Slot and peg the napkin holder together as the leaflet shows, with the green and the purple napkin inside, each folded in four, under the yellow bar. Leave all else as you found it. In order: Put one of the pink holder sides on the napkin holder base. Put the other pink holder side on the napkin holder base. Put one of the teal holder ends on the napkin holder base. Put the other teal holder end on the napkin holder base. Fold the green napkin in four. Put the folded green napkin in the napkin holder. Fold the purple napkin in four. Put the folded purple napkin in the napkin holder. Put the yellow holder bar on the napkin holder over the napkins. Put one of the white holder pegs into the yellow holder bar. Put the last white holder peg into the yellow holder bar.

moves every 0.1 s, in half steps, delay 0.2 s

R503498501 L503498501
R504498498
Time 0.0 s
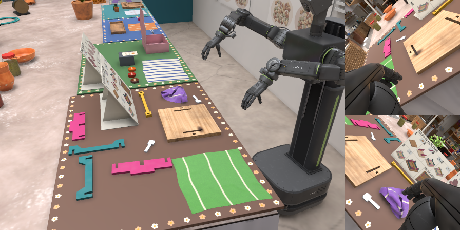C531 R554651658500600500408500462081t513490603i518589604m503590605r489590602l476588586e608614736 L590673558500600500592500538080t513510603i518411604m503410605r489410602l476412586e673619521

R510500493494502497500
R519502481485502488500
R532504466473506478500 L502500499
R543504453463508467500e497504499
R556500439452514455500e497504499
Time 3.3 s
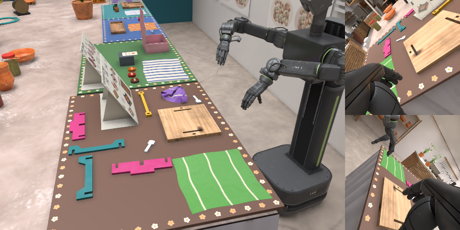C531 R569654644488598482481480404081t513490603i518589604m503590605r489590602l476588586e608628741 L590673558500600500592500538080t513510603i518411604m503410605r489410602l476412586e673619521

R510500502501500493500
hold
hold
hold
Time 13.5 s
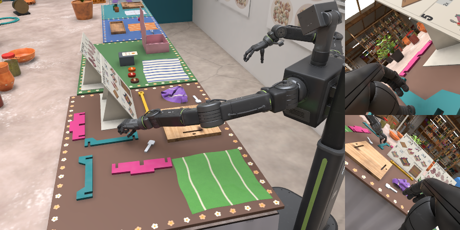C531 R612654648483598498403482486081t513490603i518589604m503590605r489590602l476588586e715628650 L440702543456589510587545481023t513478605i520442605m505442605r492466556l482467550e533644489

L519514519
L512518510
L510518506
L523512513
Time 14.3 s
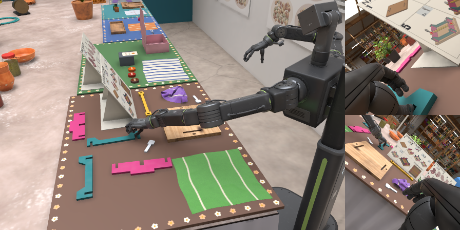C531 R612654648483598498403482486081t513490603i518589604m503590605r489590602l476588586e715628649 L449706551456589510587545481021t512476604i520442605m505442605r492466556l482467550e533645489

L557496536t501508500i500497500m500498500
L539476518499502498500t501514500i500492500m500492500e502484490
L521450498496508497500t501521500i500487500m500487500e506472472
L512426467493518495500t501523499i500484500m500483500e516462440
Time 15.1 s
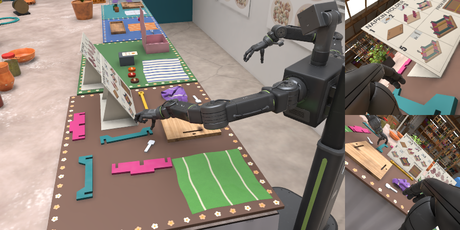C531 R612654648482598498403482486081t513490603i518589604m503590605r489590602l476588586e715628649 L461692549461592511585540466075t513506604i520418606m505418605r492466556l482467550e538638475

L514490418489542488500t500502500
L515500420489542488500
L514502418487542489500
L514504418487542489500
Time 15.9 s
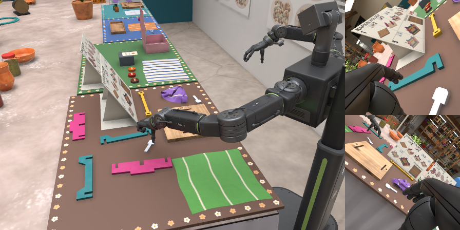C531 R612654648483598498403482486081t513490603i518589604m503590605r489590602l476588586e715628650 L467691523480597511564521426080t513511603i520411604m505411605r492466556l482467550e548638459

L516504422489542488500
L516504422487542489500
L515504420487540489500
L516508422487540489500
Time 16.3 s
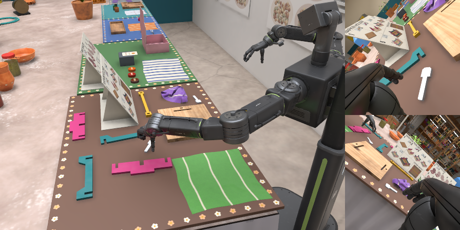C531 R612654648483598498403482486081t513490603i518589604m503590605r489590602l476588586e715628650 L470693507491599508542511410080t513511603i520411604m505411605r492466556l482467550e549638457

L514514427487538489500
L513526442490532489500
L509538457492522493500
L508548476
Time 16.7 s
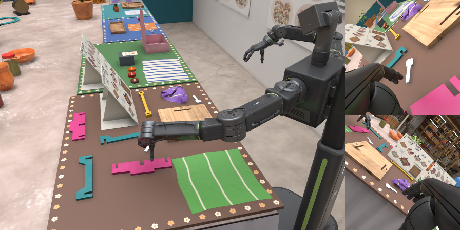C531 R612654648483598498403482486081t513490603i518589604m503590605r489590602l476588586e715628650 L472694496497600503523503403080t513511603i520411604m505411605r492466556l482467550e548638459

L503548489
L503534496
L502516499
hold
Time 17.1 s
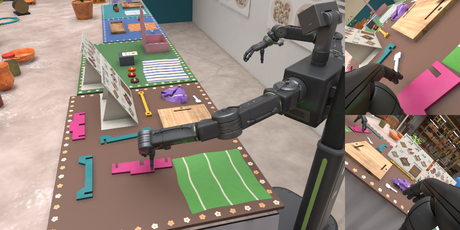C531 R612654648483598498403482486081t513490603i518589604m503590605r489590602l476588586e715628650 L473703492500600501516501401080t513511603i520411604m505411605r492466556l482467550e544639464

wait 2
L503500501
L503506501
L503510501500502500500
L503512501
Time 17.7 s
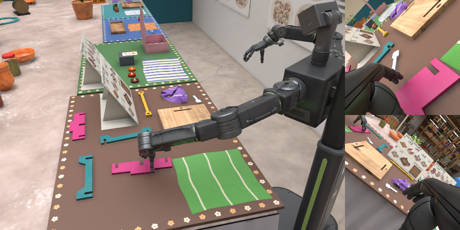C531 R612654648483598498403482486081t513490603i518589604m503590605r489590602l476588586e715628650 L473704492500600500516500401080t513511603i520411604m505411605r492466556l482467550e544639464

L503512501
L503512501
L503512501
L503510501
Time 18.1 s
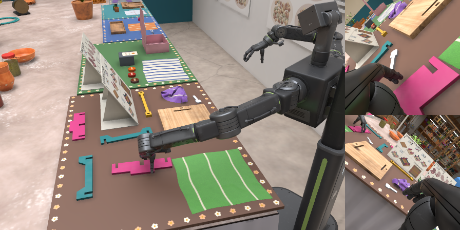C531 R612654648483598498403482486081t513490603i518589604m503590605r489590602l476588586e715628650 L473706492500600500515500401080t513511603i520411604m505411605r492466556l482467550e543639465

L503512501
L502512499
hold
L503496501
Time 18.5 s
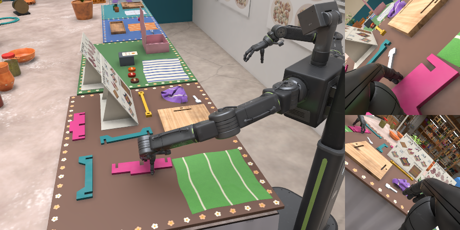C531 R612654648483598498403482486081t513490603i518589604m503590605r489590602l476588586e715628650 L473709492500600500515500401080t513511603i520411604m505411605r492466556l482467550e543640466

hold
hold
hold
L502498499
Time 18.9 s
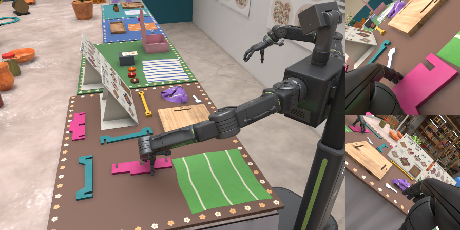C531 R612654648483598498403482486081t513490603i518589604m503590605r489590602l476588586e715628650 L473709492500600501515501401080t513511603i520411604m505411605r492466556l482467550e543640466

hold
Lt500495501i500505501m500505500
hold
Li500506501m500505500
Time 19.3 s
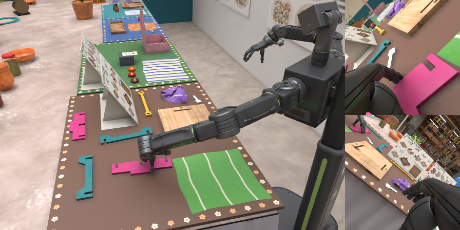C531 R612654648483598498403482486081t513490603i518589604m503590605r489590602l476588586e715628650 L473709492500600500515500401080t513509604i520412605m505411605r492466556l482467550e543640466

Lt500494500i500505500m500506500
Lt500494500i500501500
Lt500499500i500499500m500506500
Lt500493502i500504501m500503501
Lt500482502i500512502m500509501r500500498l500500499
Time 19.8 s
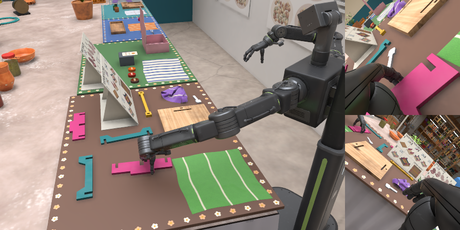C531 R612654648483598498403482486081t513490603i518589604m503590605r489590602l476588586e715628650 L473709492500600500515500401075t513504604i520416605m505417605r492466556l482467550e543640466

Lt501469500i499515501m500514500l500500498
Lt501467499i499516501m500517499r500500497
Li499516501l501500498
Li499517501r500500498l501500498
Lr500500498
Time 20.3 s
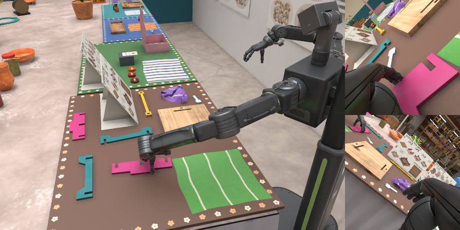C531 R612654648483598498403482486081t513490603i518589604m503590605r489590602l476588586e715628650 L473709492500600500515500401072t513502605i520418605m505417605r492466553l482467548e543640466

Lr500500498l500500498
hold
Lr500500498l500500498
hold
hold
L504500498r500499498l500499499
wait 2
L502500499
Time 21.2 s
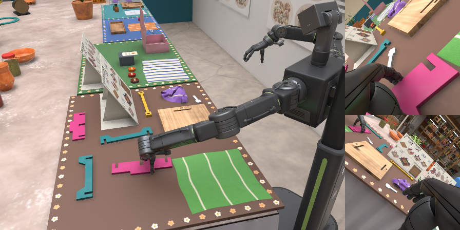C531 R612654648483598498403482486081t513490603i518589604m503590605r489590602l476588586e715628650 L473709492500600500515500401072t513502605i520418605m505417605r492466548l482466544e543640466

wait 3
Rr500499500
Ri501500500m501500500r500483501l501493503
Ri502500500r501456489l503469505
Rm502500500r502447464l506449489
Rr502464455l505454464
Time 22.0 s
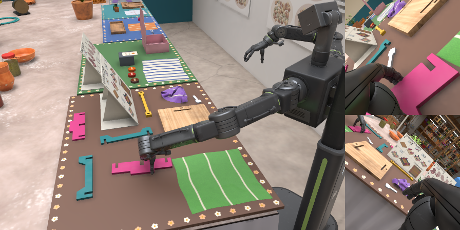C531 R612654648483598498403482486081t513490603i518589604m504590605r490579603l477583588e715628650 L473709492500600500515500401072t512502605i520418605m505417605r492466548l482466544e543640466

Rr501487466l505477461
hold
Rr500500496l500500494
Rt500502501i500494501m500497500l500501497 L502496499
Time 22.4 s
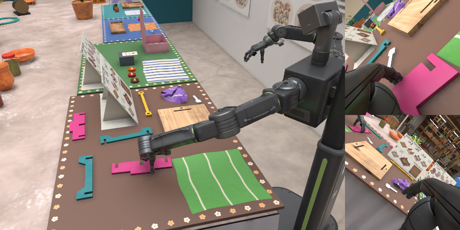C531 R612654648483598498403482486081t513489603i520589604m505590605r491533557l482532553e715628650 L473709492500600500515500401072t513502605i520418605m506417605r492466548l482466544e543640466

Rt500508501i500489501m500492500 L503476501
Rt500511501i500486501m500488500 L506452503
Rt500512500i500488500m500488500 L522432520504504498500
Rt500512500i500489500m500488500 L538426539508508498500
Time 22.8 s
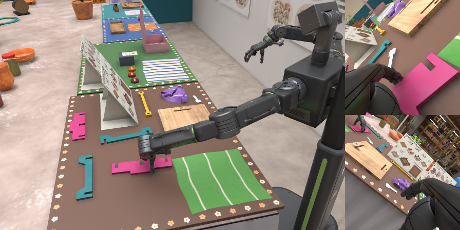C531 R612654648483598498403482486071t513497604i520578605m505582605r492533556l482533550e715628650 L473706492500600500515500401072t513503605i520418605m506418605r492466548l482466544e544639465

Rt500512500i500489500m500488500 L558426560512514496500
Rt500514500i500490500m500488500 L573430575515518494500
Ri500495500m500490500 L581432582517520493500
Rt500504500i500496500m500495500 L585434585519520493500t502469498m499516499r500499499l500499499
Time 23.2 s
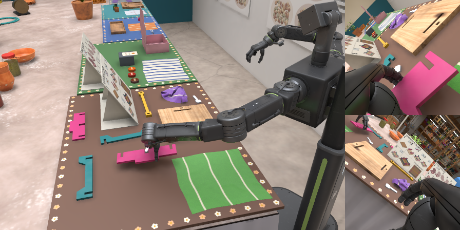C531 R612654648483598498403482486042t513511604i520564606m505567605r492533556l482533550e715628650 L481693501502600505508505400072t513503605i520418605m506418605r492466548l482466544e549638457

Rt500503500m500497500 L585436586519520493500
Rt500507499i500494499m500496499r500500499 L586438588519520493500
Rt500501500i500499500m500499500 L587442590519522493500
Ri500501500 L588446592519522493500
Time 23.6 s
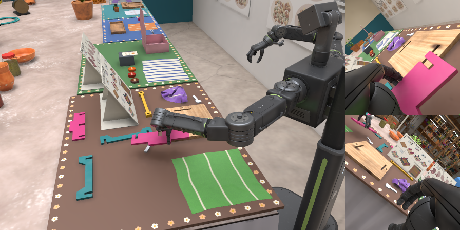C531 R612654648483598498403482486032t513517604i520561606m505561605r492533556l482533550e715628650 L494684514506599514499514401072t513503604i520418605m505418605r492465547l482465543e553637453

Rt500498500 L588450592521522493500
Rt500499500 L591454593521522493500
L591460593520522492500
R502498499 L592464594520522492500
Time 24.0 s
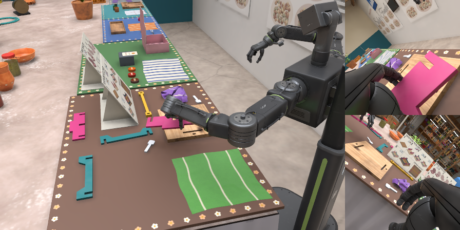C531 R612654648483598498403482486030t513518604i520560605m505561605r492533555l482533550e715628650 L511674532512596524485526405072t513503604i520418605m505418605r492465547l482465543e555637452

R495490496497494506500 L592468594520522492500
R486478491493486513500 L593470596520522492500
R477468487490478521500 L593472596520522492500
R472460485488474524500 L594474598520522492500
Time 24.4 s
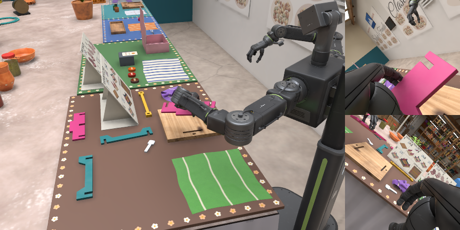C531 R611653648480598495404479483030t513518604i520561605m505561605r492533555l482533550e715628650 L526668549520592533474537411072t513503604i520418605m505418605r492465547l482465543e552636455

R468454485487470527500 L593474596520522492500
R465452484486470530500 L593474596520522492500
R464452483484470531500e477508508 L593474596520522492500e454488564
R464454483484470531500e462512513 L593474596521522493500e455484573
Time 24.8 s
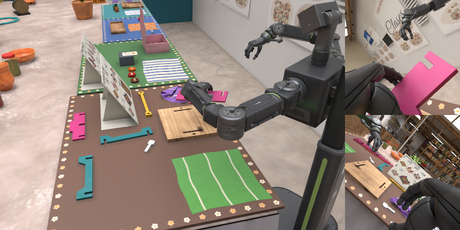C531 R606646645469594485411466471030t513518604i520561605m505561605r492533555l482533550e712629651 L540664564528588539466546418072t513503604i520418605m505418605r492465547l482465543e547636460

R464454483486468530500 L591472597521522493500t500469499r499499500e454486580
R464454483486468530500 L593474596520522494500e455498591
R463454481486468530500e463516510 L591474597519522493500e459518598
R462458479486470530500e465506507 L593474596520522492500e463534607
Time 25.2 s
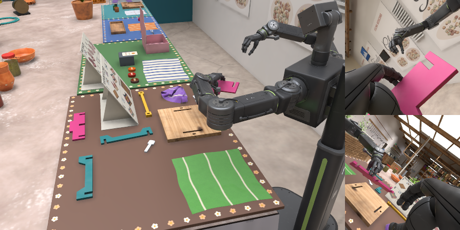C531 R598637642456584469427446458030t513518604i520561605m505561605r492533555l482533550e703631654 L558659583538581544456558431072t513503604i520418605m505418605r491464547l482465543e537634476

R453478470487472527500 L593474596520520492500e470548612
R446502461489476522500 L588474592520520492500e479556615
R448524457491484514500e423598504 L575478578517516493500e487554601
R460534462e439604500 L559482562515512494500e497546585
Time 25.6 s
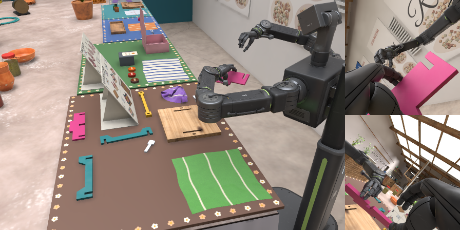C531 R591632638450574456443433452030t513518604i520561605m505561605r492533555l482533550e696632655 L572655598545576547451565442072t513503604i520418605m505418605r491464547l482465543e533638490

R477528478e464580496 L537490537e500532552
L520494517505504497500
R501502493
hold
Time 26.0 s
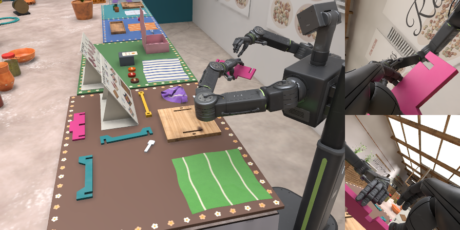C531 R584637632449571451449429451030t513518604i520561605m505561605r492533555l482533550e686646656 L582652608551571549449571451072t513503604i520418605m505418605r491464547l482465543e531646505

hold
hold
hold
B501499502
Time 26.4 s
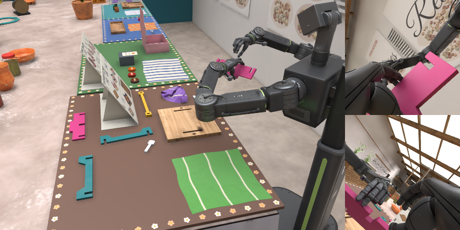C531 R584637632449571451449429451030t513518604i520561605m505561605r492533555l482533550e686646656 L582652608552570549449571451072t513503604i520418605m505418605r491464547l482465543e531646505

Lt499468499m500515499 B502496509
B505492518
B507488528
B510483537
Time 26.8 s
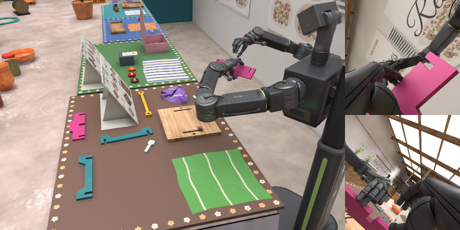C531 R583637631450571450449429450030t513518604i520561605m505561605r492533555l482533550e685646657 L581652608551570550450571451072t512503604i520418605m505418605r491464547l482465543e532646505

B513479545
B515476553
B517474560
Lt502468499 B519471567
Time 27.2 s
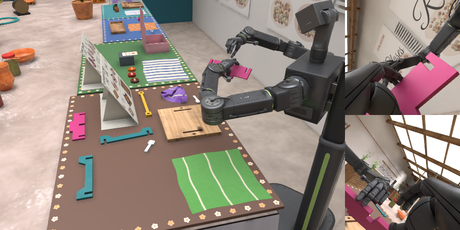C531 R572637630457571444457429444030t513518604i520561605m505561605r492533555l482533550e668646670 L574652607543570556457571444072t511503604i520419605m505418605r491464547l482465543e539646498

B521468572
L502498499 B523466577
B524465580
B524465582
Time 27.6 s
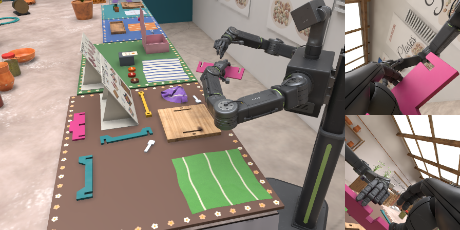C531 R558637626468571437468429437030t513518604i520561605m505561605r492533555l482533550e649646681 L564652604533570563468571437072t511503604i520419605m505418605r491464547l482465543e548646491

B524464582
Lt503468499 B524464582
B524465581
B523466578
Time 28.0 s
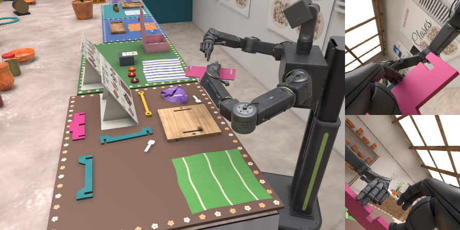C531 R539637616487571431486429431030t513518604i520561605m505561605r492533555l482533550e608646695 L551652596514570570486571431072t512503604i520419605m505418605r491464547l482465543e569646483

B522468574
B520470569
B518472564
B516475557
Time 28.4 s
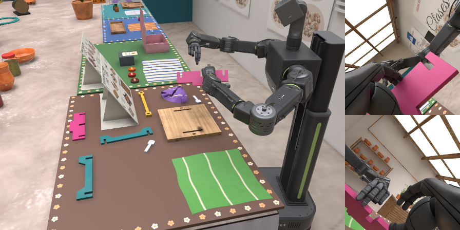C531 R526637604502571429502429429030t513518604i520561605m505561605r492533555l482533550e576646696 L542652587498570571502571430072t513503604i520419605m505418605r491464547l482465543e584646480

B514478549
B511482541
B509486532
B506490523
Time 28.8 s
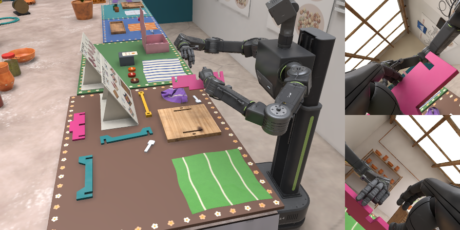C531 R519637595513571431512429430030t513518604i520561605m505561605r492533555l482533550e555646693 L537652580488571570513571431072t513503604i520419605m505418605r491464547l482465543e595646481

B503494513
hold
hold
hold
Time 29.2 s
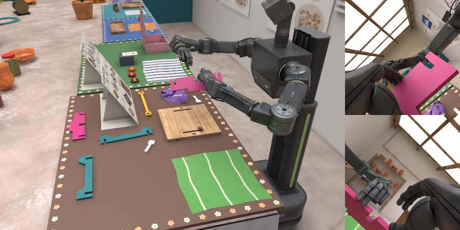C531 R517637592516571431516429431030t513518604i520561605m505561605r492533555l482533550e548646691 L536652578485570569516571431072t513503604i520419605m505418605r491464547l482465543e599646481

hold
hold
hold
hold
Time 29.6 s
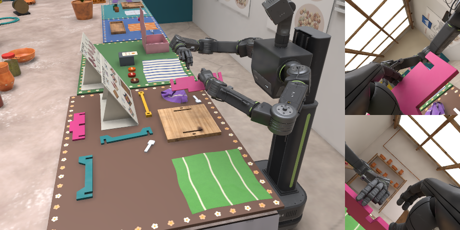C531 R517637591516571431516429431030t513518604i520561605m505561605r492533555l482533550e548646691 L536652578485570569516571431072t513503604i520419605m505418605r491464547l482465543e599646482

R505516488501504497500i500499500
R507534474501508493500t500505499i500497499m500497499
R509546466500508491500t500502500i500498500m500498500
R508546464499506494500t500503500m500498500
R510540468500504496500t500507499i500496499m500497499r500501498l500500499
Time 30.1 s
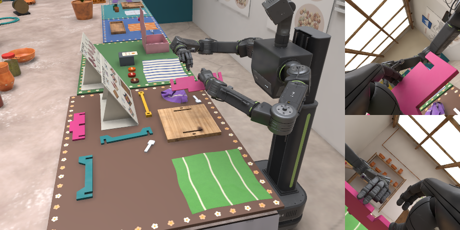C531 R517639590516571431513429430029t513519604i520560605m505560605r492533555l482533550e548647691 L536652578485570569516571431072t513503604i520419605m505418605r491464547l482465543e599646482

R509534470t500501500i500499500m500499500r500501500l500499500
R509528473t500498500i500501500m500501500r500500501
R508524476t500496501m500502501
R505514484
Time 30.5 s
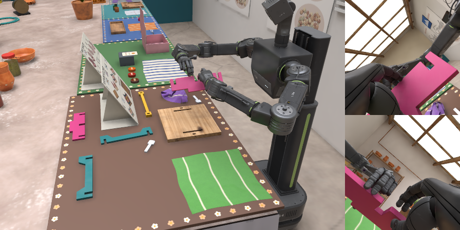C531 R519647584516570431508429430020t513524604i520556605m505557604r492534554l482533549e548651689 L536652578485570569516571431072t513503604i520419605m505418605r491464547l482465543e599646482

R505506493
hold
hold
Lt500468499i499517501
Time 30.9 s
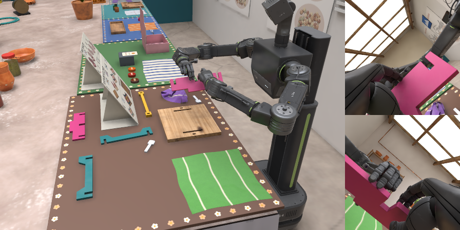C531 R519650580516570431508429430026t513520604i520559605m505559605r492534556l482532550e547653687 L536652578485570569516571431072t513503604i520419605m505418605r491464547l482465543e599646482

Rt500506500i500496500m500495500
hold
Ri500496500m500495500
Rt500505500i500496500m500495500
Rt500504500i500496500m500495500
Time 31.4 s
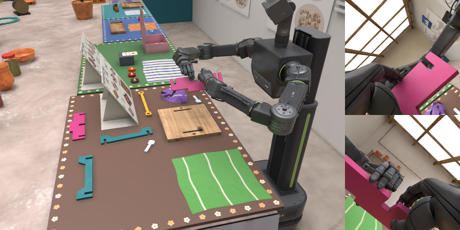C531 R519650580516570431508429430019t513524605i520556605m505555605r492534556l482532550e547653687 L536652578485570569516571431072t512503604i520419605m505418605r491464547l482465543e599646482

Rt500504500i500496500m500495500
Rt500504500i500496500m500494500
Ri500495500m500499500
Rt500500499i500495500m500500499
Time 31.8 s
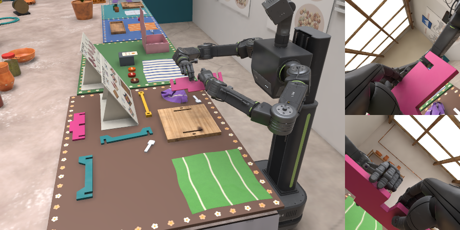C531 R519650580516570431508429430009t513529605i520551605m505550606r492534556l482532550e547653687 L536652578485570569516571431072t512503604i520419605m505418605r491464547l482465543e599646482

Rt500504499i500499500m500497499
Rt500510497i499497498m500493497r500500499l501501499
Rt501515495i499495497m499492497r500500497l501500498
Rt501516494i499494497m499492496
Rl501500498
